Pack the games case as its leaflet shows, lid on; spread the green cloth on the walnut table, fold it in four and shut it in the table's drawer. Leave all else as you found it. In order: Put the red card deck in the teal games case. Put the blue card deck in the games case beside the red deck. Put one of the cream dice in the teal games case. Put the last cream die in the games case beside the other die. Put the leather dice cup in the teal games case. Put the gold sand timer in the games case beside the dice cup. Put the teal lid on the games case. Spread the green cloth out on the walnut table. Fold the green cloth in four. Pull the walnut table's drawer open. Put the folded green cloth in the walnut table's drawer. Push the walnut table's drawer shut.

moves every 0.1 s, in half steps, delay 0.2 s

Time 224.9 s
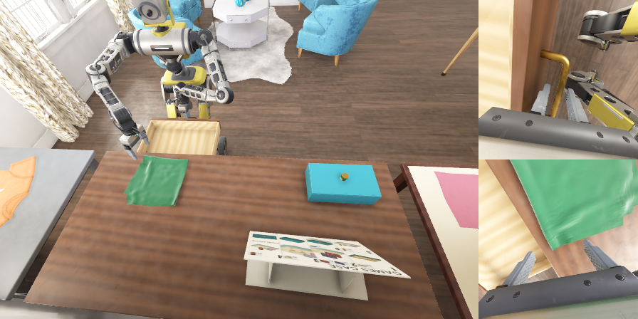C555 R367701410497599490471490405094e327636473 L401742504498599483508517598032e469683485

L502458505
L500434491
L503422472
L508420457
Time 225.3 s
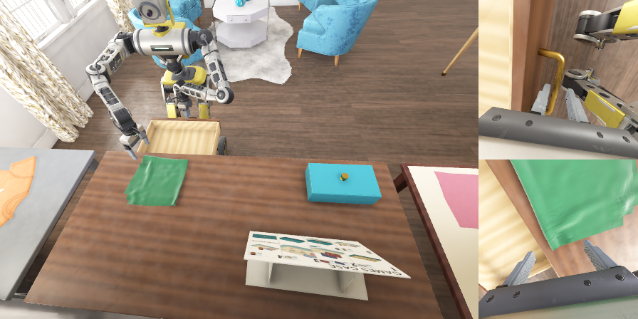C555 R367701410497599490471490405094e327636473 L401737506498599486509514599032e469682485

L522424442
L534430432503500499500
L541432427504500500500
L543432423504500500500
